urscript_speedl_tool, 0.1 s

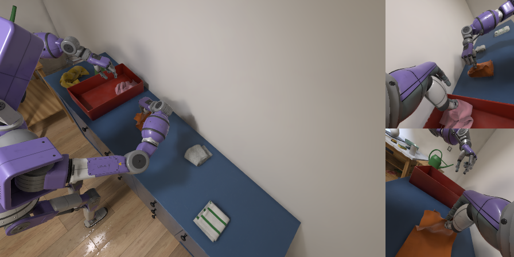R -141 903 668, -19 97 18, -69 -26 68, 0, tips 14 36 124, 18 51 126, 6 45 63, -10 43 56. L -330 797 804, 32 95 -2, -95 32 4, 25, tips 15 -19 124, 15 -75 125, 6 -43 74, -10 -40 66. Base. Camera 1000, 14 83 53, 99 -16 0

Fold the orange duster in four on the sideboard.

speedl(in_tool([-0.002, -0.072, -0.020, -0.19, -0.02, 0.00]), a=5) # right
rq_move(255) # right
set_thumb([0.000, 0.000, 0.000]) # right
set_index([0.000, 0.000, 0.000]) # right
set_middle([0.000, 0.000, 0.000]) # right
set_ring([0.000, 0.000, 0.000]) # right
speedl(in_tool([0.000, 0.000, 0.000, 0.00, 0.00, 0.00]), a=5) # left
rq_move(188) # left
set_thumb([0.000, 0.000, 0.000]) # left
set_index([0.000, 0.000, 0.000]) # left
set_middle([0.000, 0.000, 0.000]) # left
set_ring([0.000, 0.000, 0.000]) # left
set_base([0.000, 0.000, 0.00])
